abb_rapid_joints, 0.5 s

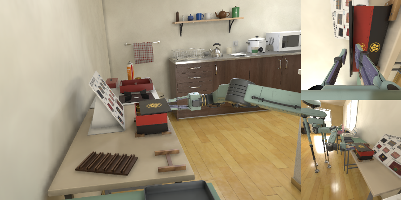R joints -31 100 116 72 -25 -101 158, 938 221 912, 37 93 -3, -1 -2 -100, 24. Torso joints 575. Base. Camera -78 847 1290, 86 -43 -28, -46 -88 -7
MoveAbsJ [-31.2,99.8,116.5,71.5,-24.9,-101.2,158.1], vmax, fine, tool0;
g_MoveTo 23.7;
Set_torso [574.9];
Set_base [0.0,0.0,0.0];

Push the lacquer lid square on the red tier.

MoveAbsJ [-31.5,101.3,116.7,72.4,-24.2,-101.4,159.2], vmax, fine, tool0;
